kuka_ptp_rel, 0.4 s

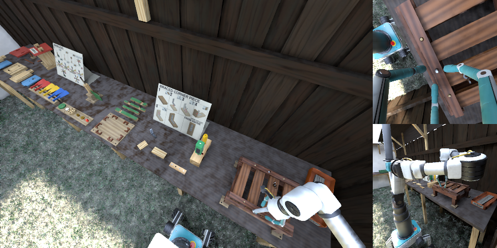R joints 102 70 -79 125 -80 101 -69, 390 -248 166, 0 1 -100, 58 -82 -1, 43, tips 0 -27 200, 24 14 199, -24 14 199. Torso joints 246. Base. Camera 157 27 989, 49 29 -82, 50 -87 -1

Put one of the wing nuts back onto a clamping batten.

PTP_REL {A1 -0.04, A2 -0.22, A3 0.38, A4 -6.33, A5 -1.38, A6 1.44, A7 -31.76}
